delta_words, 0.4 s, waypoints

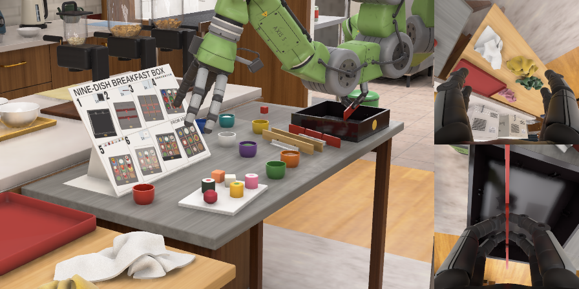R 447 550 2342, 0 100 0, -93 0 36, 0, tips 18 -6 146, 18 9 146, -18 8 146, -18 -7 146. L -46 319 1292, -37 93 -7, 18 0 -98, 126, tips 18 74 147, 18 -74 147, -18 -74 147, -18 74 147. Base. Camera 642, 0 28 96, 100 0 0

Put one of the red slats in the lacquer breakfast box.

R left 1 down 17 away 1 cw 10t500524485i500465477m500466477r500533478 L right 0 tipaway 0 B500500500
